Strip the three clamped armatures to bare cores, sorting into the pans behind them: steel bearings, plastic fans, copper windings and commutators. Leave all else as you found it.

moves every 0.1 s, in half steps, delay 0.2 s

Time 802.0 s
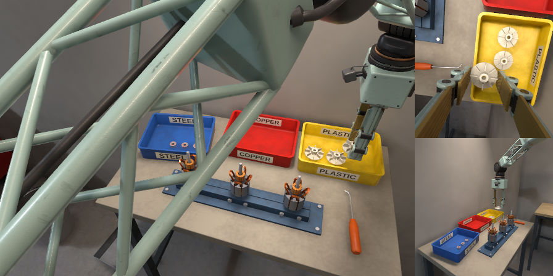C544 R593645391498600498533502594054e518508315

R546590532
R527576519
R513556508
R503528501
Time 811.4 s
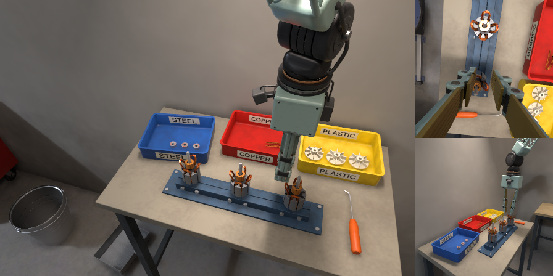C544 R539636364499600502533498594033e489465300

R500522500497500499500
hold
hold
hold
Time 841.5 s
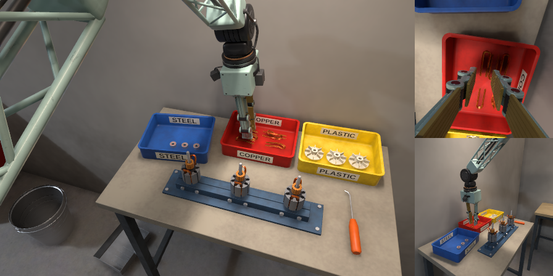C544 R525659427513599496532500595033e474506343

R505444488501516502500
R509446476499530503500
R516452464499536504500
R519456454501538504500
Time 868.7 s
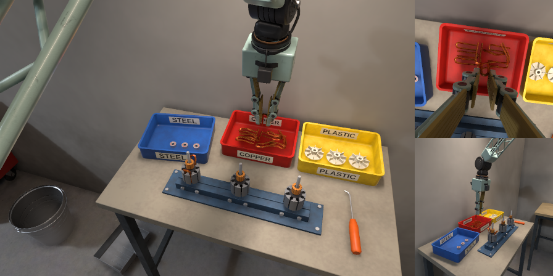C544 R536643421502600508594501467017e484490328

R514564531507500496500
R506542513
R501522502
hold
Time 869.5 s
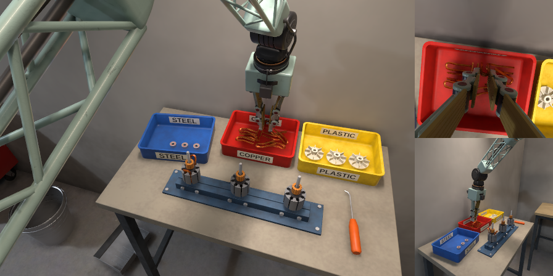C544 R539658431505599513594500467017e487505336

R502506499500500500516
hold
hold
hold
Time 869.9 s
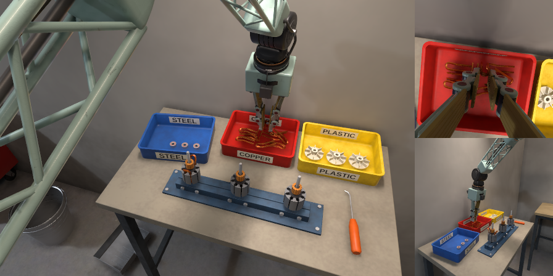C544 R540658431505599514594500467022e487506336

R500488500
R500468500
R489442493498500501500
R472422479497500503500
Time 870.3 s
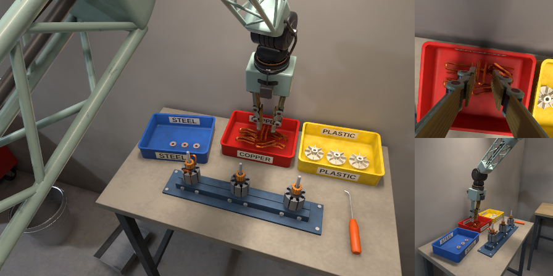C544 R540657431505599514594500467033e488506336

R451418465495500504500
R434428452492500502500
R419444444492500502500
R411456438490500503500
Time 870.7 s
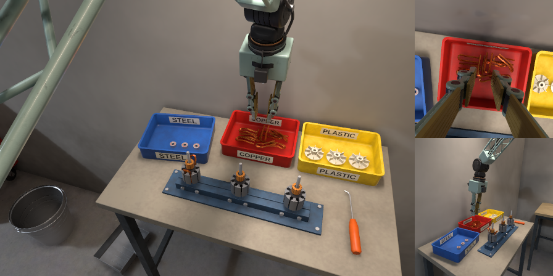C544 R533642426504599512594500467033e483494331

R408464435490500503500
R408476435491500505500
R405484432491500505500
R405490432489500506500
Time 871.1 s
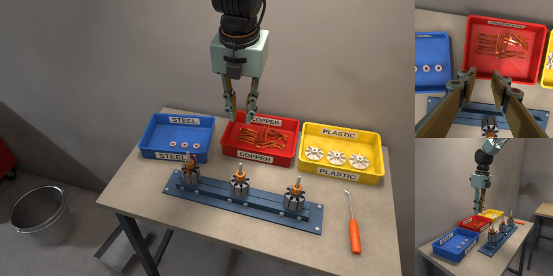C544 R515633413504600509594499467033e472477323

R403502432489500506500
R405518433489500506500
R418538440491500505500
R438562457491500505500
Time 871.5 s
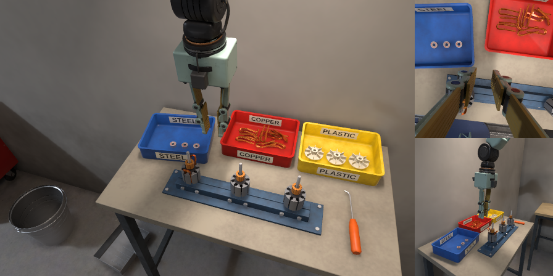C544 R495632399502600505594499467033e461465317

R462570472
R484562488
R497538497497500503500
R502518499
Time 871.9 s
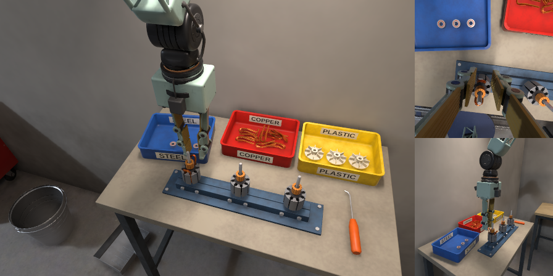C544 R484644391501600501594499467033e457466320

hold
hold
hold
R498500501500500500467
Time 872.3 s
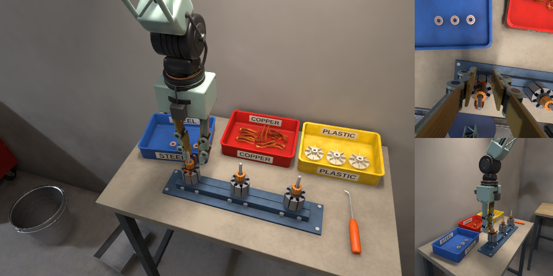C544 R484647390500600500594500467033e458469323

hold
hold
R502500499
hold
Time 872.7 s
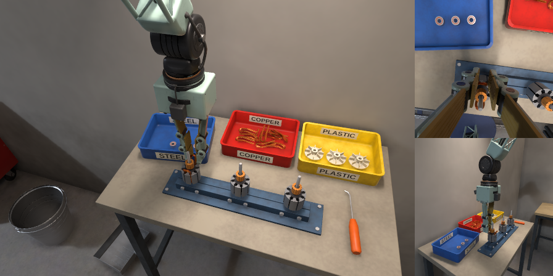C544 R483647391500600500594500467019e458469323

hold
R502494499
R502482499
R502460499
R502432499
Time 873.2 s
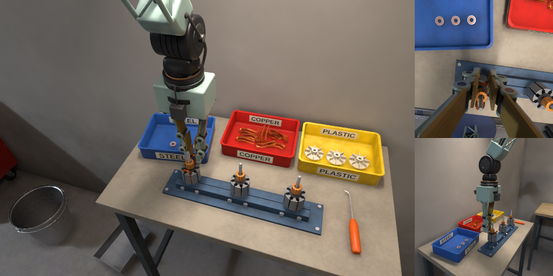C544 R483647391500600500594500467017e458469323

R502420499500500500500
R503418501
R511434513502500499500
R528460535504500499500
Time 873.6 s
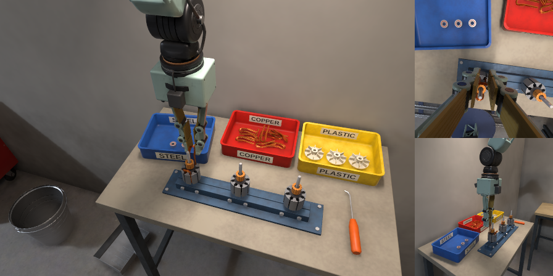C544 R484636390500600501594500467017e456463317

R545486557506500498500
R558510576508500498500
R563524581511500496500
R566532582515500493500
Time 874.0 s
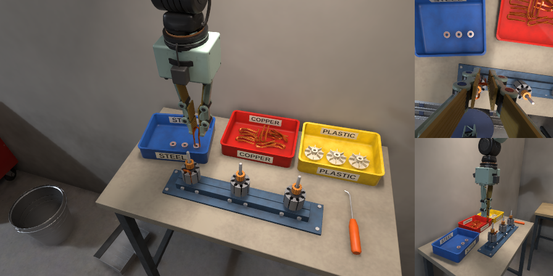C544 R489626397501600503594500467017e456460314

R566538582517500493500
R564542583515500493500
R563546579515500493500
R562548577515500493500
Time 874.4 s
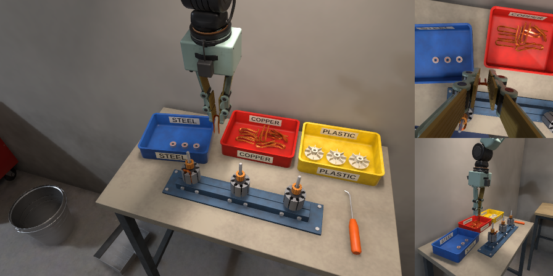C544 R502631414503600509594500467017e464472322

R562552575517500493500
R560556576517500495500
R556560570517500495500
R550562564515500493500
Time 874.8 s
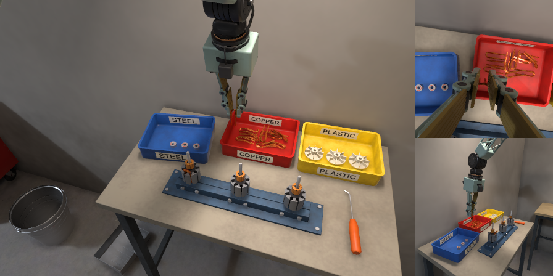C544 R515640430505599516594500467017e471485331

R536562547513500494500
R519554526
R506536506507500496500
hold
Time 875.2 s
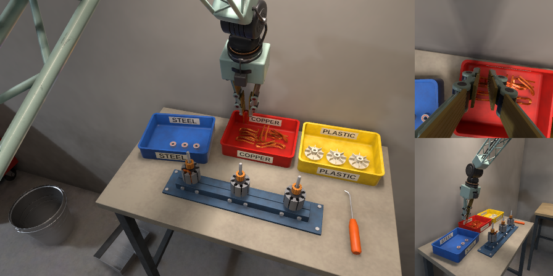C544 R525652443507597523595500467017e477500338

R499506498502500499500
hold
hold
R501500502500500500516
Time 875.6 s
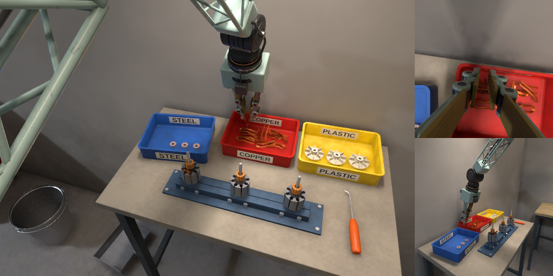C544 R526657443509596526595500467017e478501339

hold
R500500500
hold
hold
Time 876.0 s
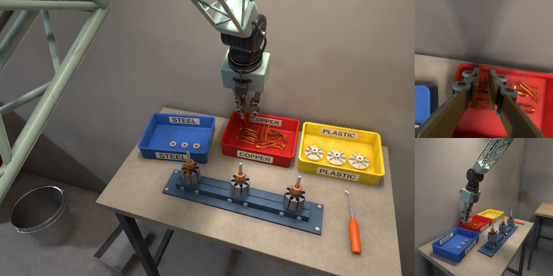C544 R526657444509596526595500467018e478502339

hold
R500490500
R500470500
R493446490498500501500
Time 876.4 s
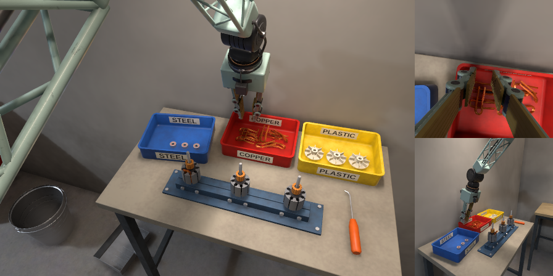C544 R526657444509596526595500467034e478501339

R480430471494500502500
R465426450492500502500
R454430433490500503500
R445438419489500504500
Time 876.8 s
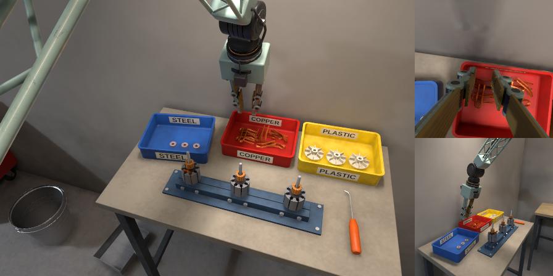C544 R524647441509596525595500467034e476494335

R439446414487500506500
R439450412487500506500
R438454411487500504500
R436460409487500504500
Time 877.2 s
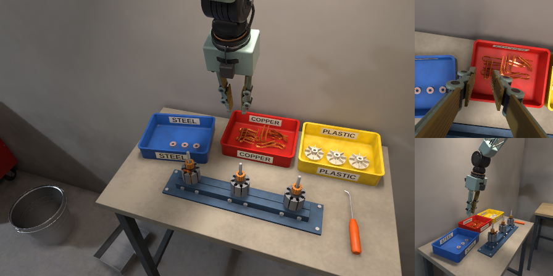C544 R514634426507598521595500467034e469477325

R435466407485500507500
R434472405485500507500
R434480405485500507500
R432492404485500507500
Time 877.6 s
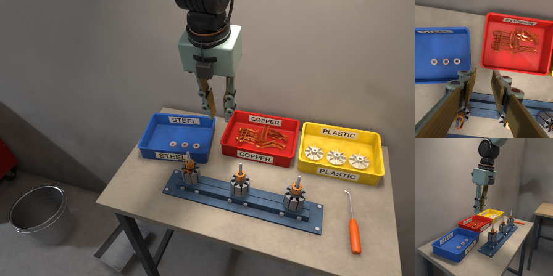C544 R500625407506599515594500467034e461462314

R434504404485500505500
R437526409487500504500
R443552419487500506500
R458578442487500506500
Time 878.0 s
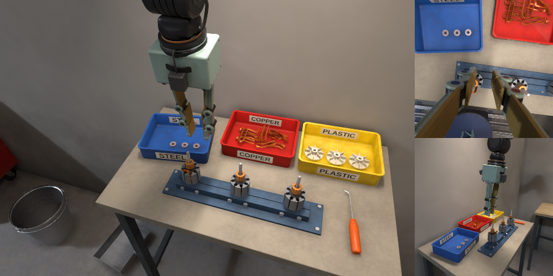C544 R487623387503600509594500467034e454452305

R477596467487500506500
R489592487
R498572494
R499538496
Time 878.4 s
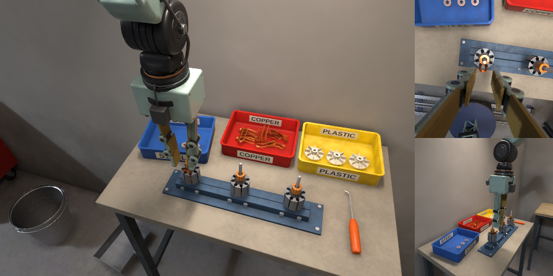C544 R478637374501600502594500467034e453455309

R499514498
hold
R500500500
hold
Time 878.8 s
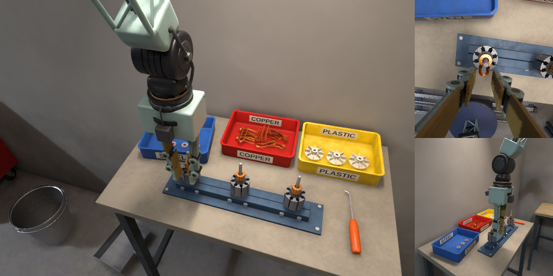C544 R478647373500600500594500467034e456462316

R500502500500500500467
hold
R500500500
hold
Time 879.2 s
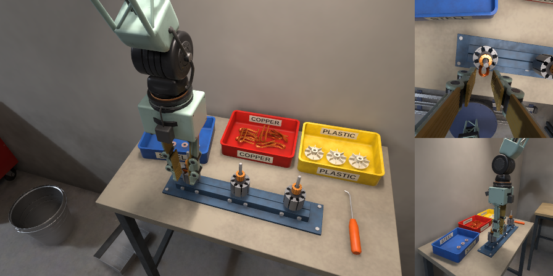C544 R478647373500600500594500467032e456462316

hold
hold
R502494499
R502480499
R502458499
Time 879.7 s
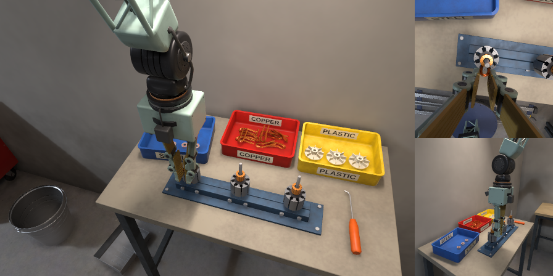C544 R477647374500600500594500467017e456462316

R502430499
R500410500
R500398500
R504394505500500500500
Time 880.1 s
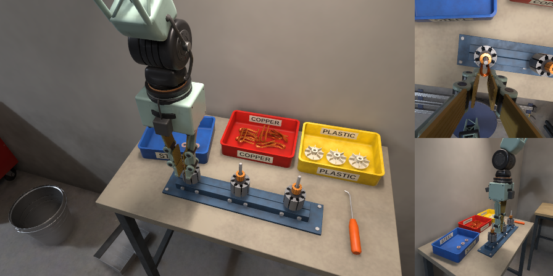C544 R478640374500600501594500467017e454457311

R514398519500500500500
R530412535500500500500
R547442556502500499500
R561478573504500499500
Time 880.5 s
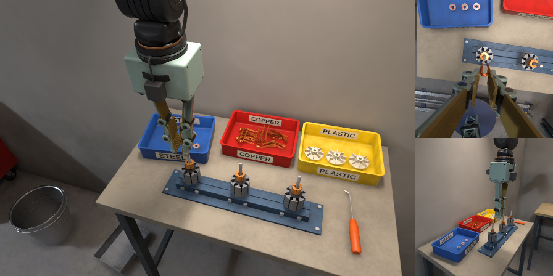C544 R479618375501600502594500467017e449447299

R568512581
R570534583505500496500
R568548581507500496500
R564554576509500495500
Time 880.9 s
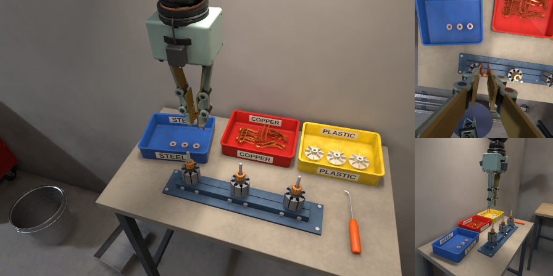C544 R490611388500600502594501467017e454451303

R562560575509500495500
R560566571509500495500
R560570569510500497500
R558572570510500497500
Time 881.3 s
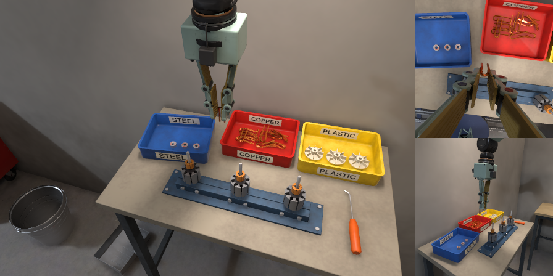C544 R504621404501600505594500467017e463464315

R557574568509498495500
R557576566509500495500
R556578564509500495500
R551580561509500495500
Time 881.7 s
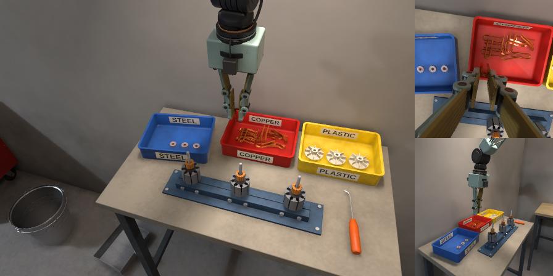C544 R515635419502600507595501467017e472481327

R545580557509500495500
R535570544
R521556525
R507538508
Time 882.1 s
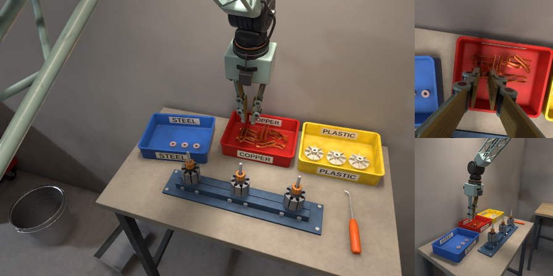C544 R526650431503599510595500467017e479499336

hold
hold
hold
hold
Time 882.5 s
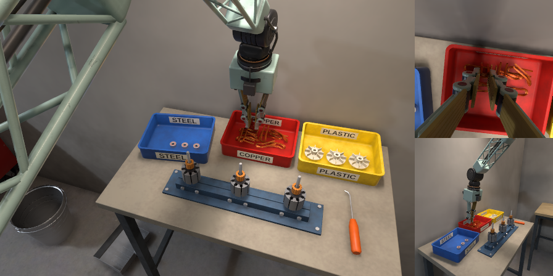C544 R529659434505599513594500467017e481505339

R501504502500500500518
R500502500
hold
hold
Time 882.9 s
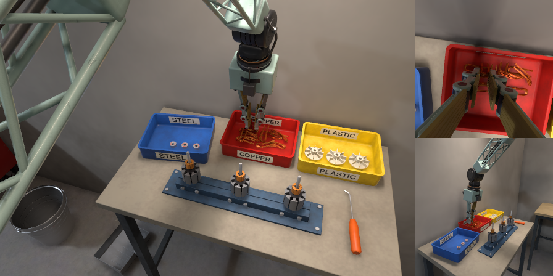C544 R529659434505599513594500467017e481505339

hold
hold
R500490500
R500470500
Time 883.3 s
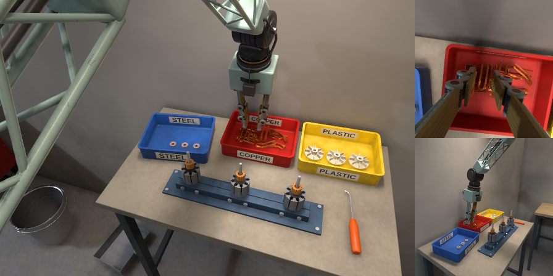C544 R529659434505599513594500467035e481505339

R501448491
R505432471498500501500
R513426448497500503500
R519426427495500504500
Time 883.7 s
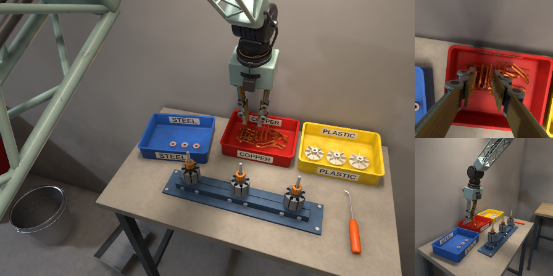C544 R529653434505599513594500467035e481501337

R521434416494500502500
R522440409492500502500
R522444405492500502500
R525452402493500504500
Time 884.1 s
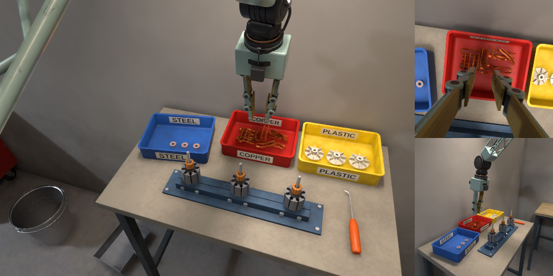C544 R532638420504599512594500467035e481486326

R525458400490500503500
R524462398490500503500
R524468396490500503500
R524474392490500503500
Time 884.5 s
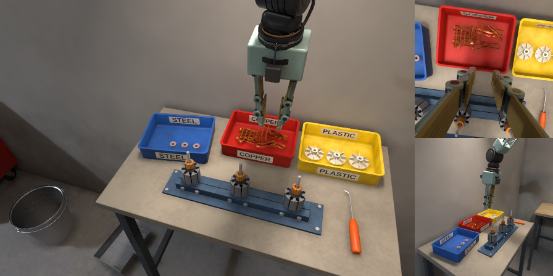C544 R537628400503600509594500467035e483472313

R526488391490500503500
R527504393
R525526400492500502500
R521556414490502503500
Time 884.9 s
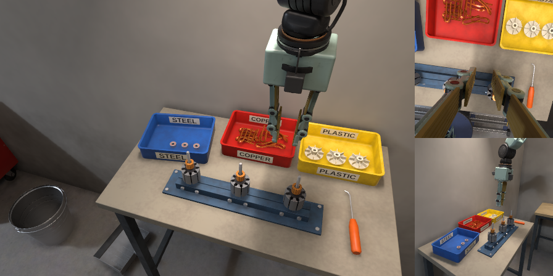C544 R542622378502600506595500467035e485463301

R515580441
R509592468492500501500
R501584489
R500566500
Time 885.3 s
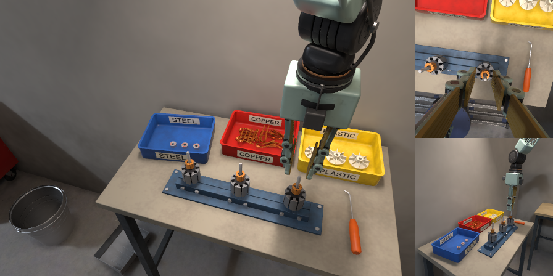C544 R547632360500600503594501467035e491464296

R500538500
hold
hold
R500498500
